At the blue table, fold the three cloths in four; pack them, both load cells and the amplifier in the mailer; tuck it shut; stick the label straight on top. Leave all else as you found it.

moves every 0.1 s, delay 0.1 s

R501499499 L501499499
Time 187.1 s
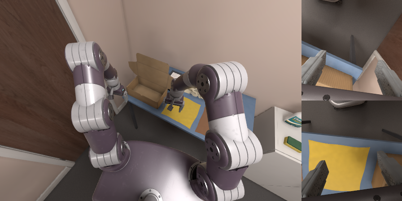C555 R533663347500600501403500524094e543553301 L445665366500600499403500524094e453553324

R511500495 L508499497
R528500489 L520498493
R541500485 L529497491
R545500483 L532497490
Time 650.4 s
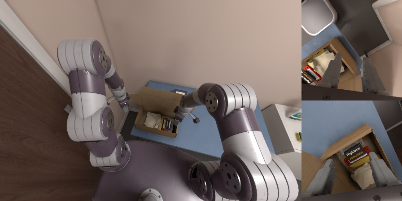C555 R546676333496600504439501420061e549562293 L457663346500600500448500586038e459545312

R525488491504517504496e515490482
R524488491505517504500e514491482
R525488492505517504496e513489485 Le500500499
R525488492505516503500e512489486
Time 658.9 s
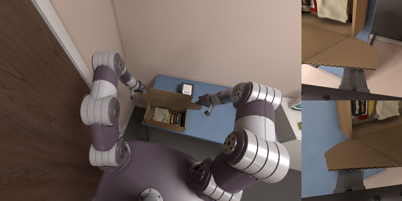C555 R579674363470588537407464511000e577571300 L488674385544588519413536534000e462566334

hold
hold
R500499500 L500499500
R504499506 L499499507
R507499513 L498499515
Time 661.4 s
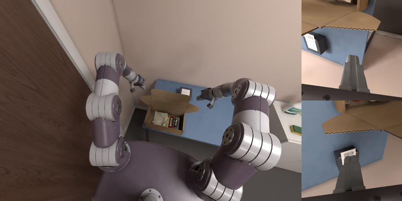C555 R585672374470588537407464511000e580575306 L486672398544588519413536534000e461570339

hold
hold
hold
hold
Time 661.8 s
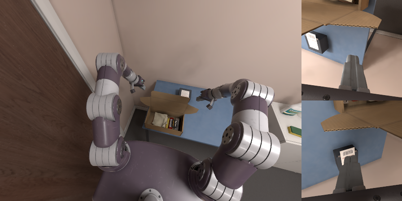C555 R585674374470588537407464511000e580576306 L486674398544588519413536534000e461572340

R499499496501493498507 L499499497502507501507
R499500494502486497509 L498500495503514502509
R500500494503482496500 L497501494504518502500
R500501494503482496503 L498501494504518502503
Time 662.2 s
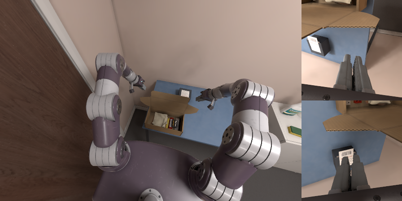C555 R585674373469588535406466501008e581576306 L486674397544588517416534543008e461572340

R499501494503482496500 L498501494505518502500
R499501493503482496504 L498500494505518502504
R500501493503482496500 L497501494505518503500
R500501493503483496503 L497501494504518503503
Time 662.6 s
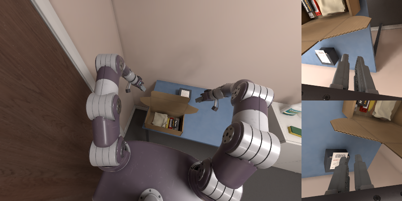C555 R585674371465589530407472475015e581578306 L485674395545589511430528565015e460573340

R500501493503483496500 L498501494504518502500
R500501494503482496504 L498501495504517502504
R500501494503482496500 L497501494505517502500
R500501494503482496503 L497501494505518502503
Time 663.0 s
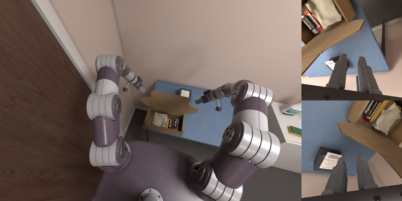C555 R585675369464590526414478454022e582579306 L484675394544589505446522581022e459574341

R500501493502483496500 L497501494505518502500
R500501493503483496504 L497501494504518503504
R500501493503482497500 L497501494504518503500
R500501493503482496504 L498501495504517502504
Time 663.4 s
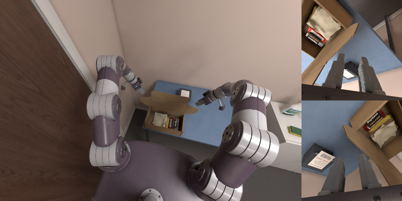C555 R585676366463591519429486431029e582580307 L483676391542591500471514595029e460575342

R501502494503482496500 L498501495505517502500
R500501494503482496503 L497501494505518502503
R500501494503482496500 L496502494504518502500
R501501493503483496504e500499504 L496502495504518502504e501504501
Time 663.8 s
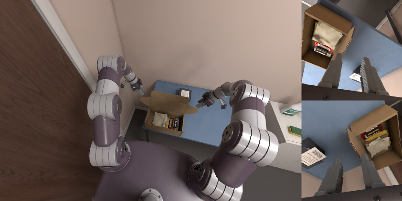C555 R586677364464592514450493414036e582581307 L482677390538592495496507600036e460576342

R501502493503483496500e500499505 L497501495505517503500e503502500
R501501494502484496500e500501503 L498501495504516502500e503500501
R500500496501489498500e499502502 L498500496502510501500
R500499498501496499500 L499500498501504501500
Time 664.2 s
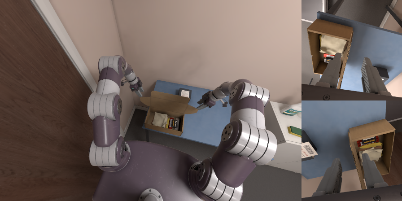C555 R586679362467594509472499404040e582581308 L481678388534594492521501598040e461577342

hold
hold
R497508499500500500493 L502507497500500500493
R494517500 L505517495
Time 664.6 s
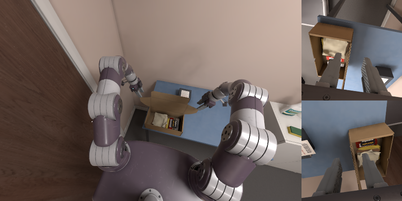C555 R586679361467594508476500403040e582581308 L481679388533594491524500597040e461577342

R492522501500500500493 L507522495
R493522501 L507522495500499500493
R493522500500500500493 L506522495
R493520499 L506520495501500500494
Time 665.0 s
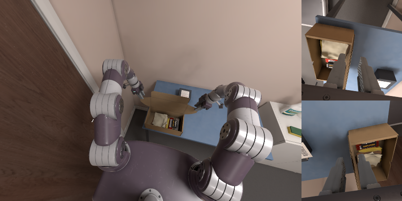C555 R584687362467594508476500403027e581587311 L483687386533594491524501597026e463582344

R495512499 L504512496
hold
hold
hold
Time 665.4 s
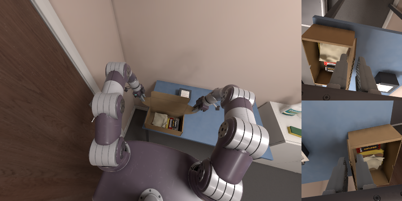C555 R582693362467594507476499403020e581591312 L485693385533594492524500597020e464586345

hold
hold
R500499499500500500493 L500499499500500500493
hold
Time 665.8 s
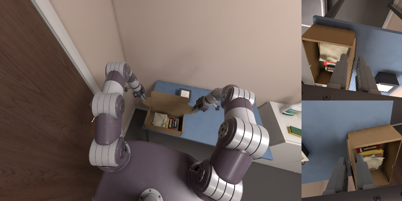C555 R582693362467594508476499403020e581591312 L485693385533594492524500597020e464585345

R500499499500500500495 L500499498500500500494
L499499498500500500495
R500499499500500500497 L499499499500500500497
hold
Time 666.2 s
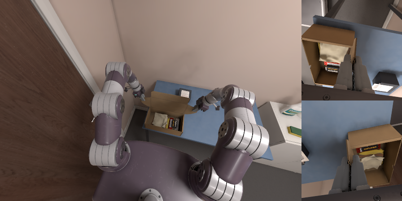C555 R582693362467594507476499403007e581591312 L485693385533594492524500597007e464585345

L500499499
L500499499500500499497
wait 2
R500499498500507500500 L500499498500494500500
R499499498500513500500 L500499498500488500500
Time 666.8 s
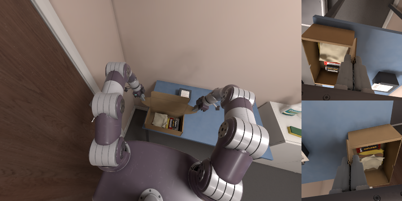C555 R582693362467594508476499403007e581591312 L485693385533594492523500597006e464586345

R499499497500515500500 L500499498500485500500
R499499498500515499500 L500499498501485500500
R498499498500515499500 L501499498501485500500
R498499499500515500500 L501499498500485500500
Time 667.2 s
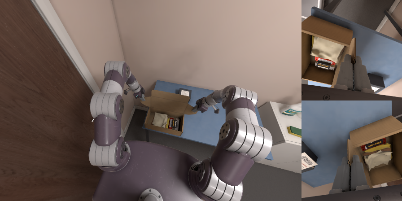C555 R581693362470594515455500411007e580588311 L485693385534594499502500600006e464583344

R498499499500515500500 L502499498500485500500
R497500499500515500500 L503500498500485499500
R497500500500515500500 L504500499500485499500
R496500500500516500500 L504500499500485499500
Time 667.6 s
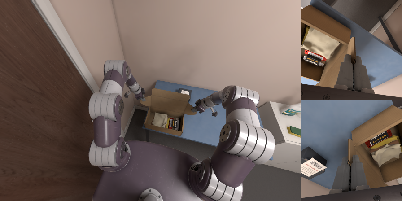C555 R580693362474594521437500422007e579586309 L486693384533594506481500598007e465581342

R496500501501516500500 L505500499500485499500
R496500501501515501500 L505500500500484499500
R495500502500515501500 L506500500500484499500
R495500502500515501500 L506500500500485499500
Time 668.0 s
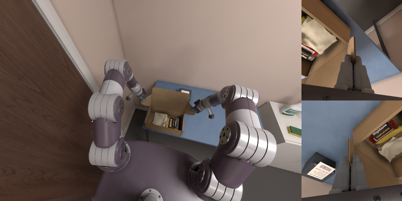C555 R579693362479594526422500437007e576583309 L487693384530594513460500592007e467579341

R495500503501515501500 L506500500500485498500
R495501503501515500500 L506500500501485498500
R494501503501516500500 L507500501501485499500
R494501503501515501500 L507500501500486499500
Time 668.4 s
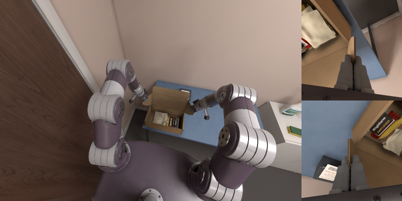C555 R577693363486594530410501456007e573582309 L489693384527594520441499581007e469578339

R496500502500509501500 L505500501500491499500
R499500502
hold
hold
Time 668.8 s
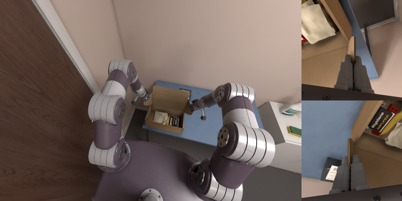C555 R576693364489594531406500466007e571581309 L491693384524594522433500574006e471577338

R497500498501506500500 L502500497500494499500
R494500496501512500500 L504499493500488499500
R492500494501515500500 L505499491501485499500
R492500494501515500500 L505500491501486499500
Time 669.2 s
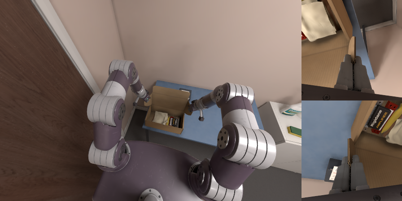C555 R574693362492594533403501476007e570580308 L492693382522594525425500567007e472577336

R492500495500515500500 L505500492500486499500
R492500496500515500500 L505500492500486499500
R492501497500515501500 L506501493500485500500
R492501497500515501500 L506501493500485500500
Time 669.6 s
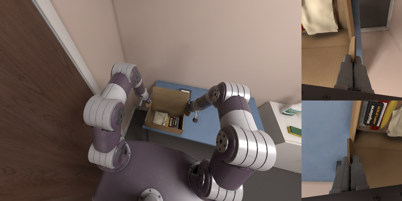C555 R572693361499594534400501494007e565578308 L493692380518594529415500552007e476577332

R493501497500514500500 L506501494500486499500
R493501499500514500500 L506501496500486499500
R494501501500514500500 L506501498499486500500
R494501501500514500500 L506501498499486500500
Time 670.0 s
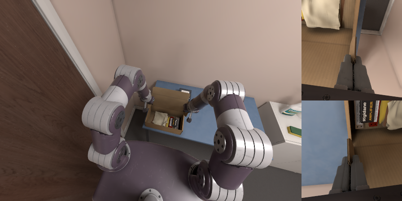C555 R568693360506594534401501517007e561577310 L496692377510594533405499531007e479577328

R494501502500514500500 L506501498500486499500
R494501502500514501500 L506501498500486499500
R494501502500514501500 L506501499499486500500
R495501502500515500500 L506501499499486500500
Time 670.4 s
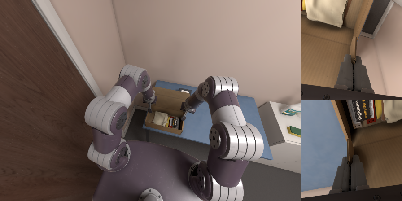C555 R565693361513594532407501536007e557575313 L499692377504594534401500512007e484577328

R495501503500515500500 L506501499500486499500
R495501503500515500500e495501506 L506501499500486499500e509504499
R495501503500514501500e496503502 L506501500500486500500e509504501
R496501503500514500500e497504500 L506500500500486500500e510503502
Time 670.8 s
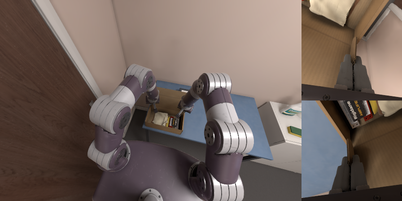C555 R563692362518594529414501552007e552575317 L501692376498594534400500495007e489576328

R496501504500515500500e496504500 L506500501500485499500e510503503
R496501504501514500500 L505500501500486499500e508503503
R498501502501509500500 L503500501500491499500e505503503
hold
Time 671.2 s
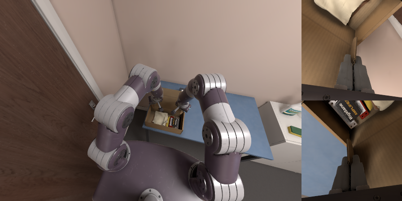C555 R560692363524594524427501568007e549576317 L504692377490594533403499474007e493577328

L499500500
hold
R502500500 L498500500499500500500
R504500499500495501500 L495500499499506500500
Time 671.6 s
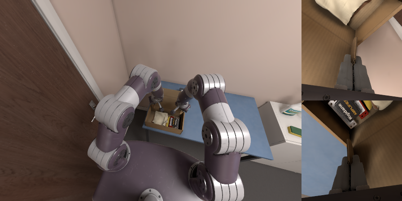C555 R560692363524594524427501569007e548576317 L505692377490594533404500474007e493577328

R507499497500488501500 L492499498500512499500
R508499495501485501500 L491499498500515499500
R508499494501484500503 L490499499500515500503
R508500494500484500500 L490499500500516500500
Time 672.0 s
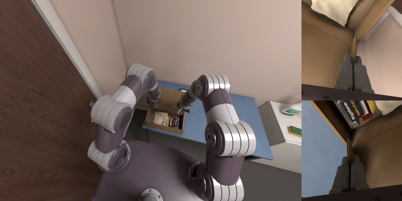C555 R562692362520594528418500557007e551575315 L502692376496594534401500489007e490576327

R507499495500484501517 L491499500500516500519
R507500496500484501500 L492500500500516500500
R507499497500484500517 L492500500500516500518
R507499497500485500500 L492499500500516500500
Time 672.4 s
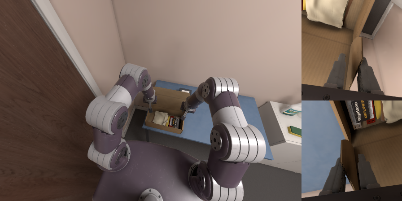C555 R566692360511594532406500533040e556575312 L498692377505594534401500515040e484576327

R506499497500486500500 L493499501500514500500
R503499497500491500500 L495499500500508500500
R501500498 L498500499500503500500
hold
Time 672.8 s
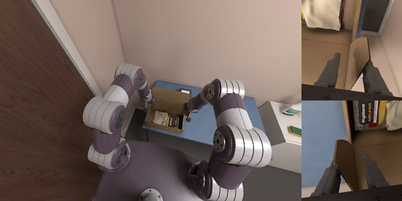C555 R568692360506594533402500518044e560576309 L496692377510594532405500530044e480575328

R500499499
hold
R500498499501499500507 L499498499500501500507
R503496497500494500500 L496495498500506500500
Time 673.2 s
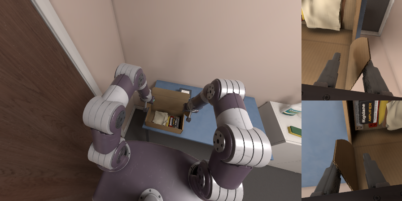C555 R568692360506594533402500517044e560575309 L496692377510594532405500531044e480576328

R506492495500488500507 L493492497500512500509
R507489493500485501500 L491489497500515500500
R507486493500484501505 L490486497500515500504
R508481493500485500500 L490481496500512500500
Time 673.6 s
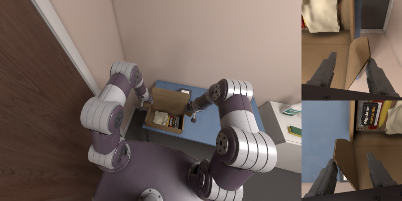C555 R570688358500594534400500500062e563573307 L493688377516594530411500547061e477573328

R509476492500486500504 L490477495500510500505
R509474491500487500500 L490474495500509500500
R508476491500488500500 L491475494500508500500
R505485494500493500500 L494485496500505500500
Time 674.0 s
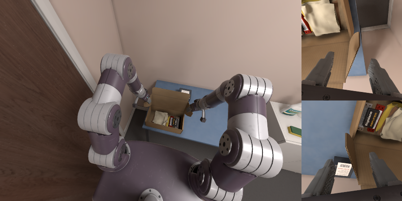C555 R574679355493594533402500480066e568565303 L489679375520594528419500559066e472564327

hold
L500500499
hold
R498498500500499500495 L500500497500499500493
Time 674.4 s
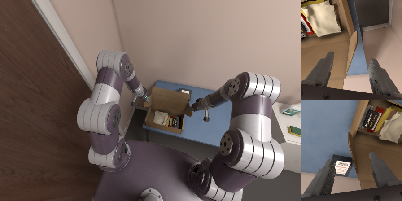C555 R575676354492594533403500476066e569562302 L488676375521594527421500562066e470561326

R493490502500493500500 L499502488498495501500
R488481505499486500495 L499504479497491502500
R486477506499483500500 L500505474496489503493
R486478506499482499495 L500506473496489503500
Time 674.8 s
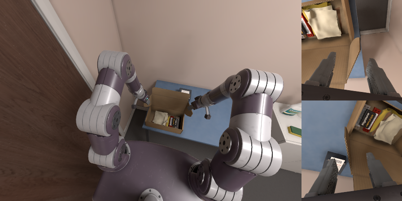C555 R572671356488594531407500464056e568560302 L488678369517595526416500555052e471560325

R486478507499482499500 L500510476496490502493
R486478508498482499500 L500514480497490502500
R485480509499483497500 L500519485497492501493
R484482510499484495496 L500522489497493501500
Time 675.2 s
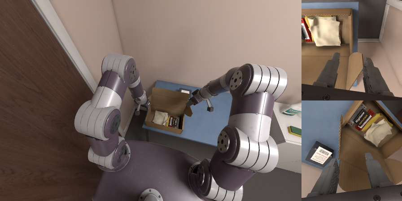C555 R566662360483595525419501441051e566555301 L488682360510597523409500542038e475561322

R483484513500485493500 L500524491497493501493
R482485514501485492500 L500525492497493501500
R481486514501485492500 L500525492498493501493
R482486513501485492497 L501524492498494501500
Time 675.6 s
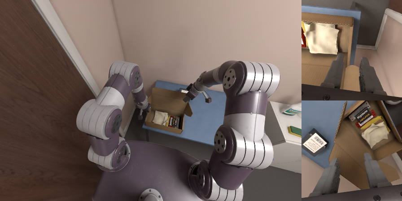C555 R559656365488597522435509425047e560553302 L489693357506598519405500532024e478570324

R482486513501485491500 L501523492498494500493
R483487513501485491500 L501524493498495500500
R484494513500485491500 L500525495499497500493
R486503513500485491496 L500524498
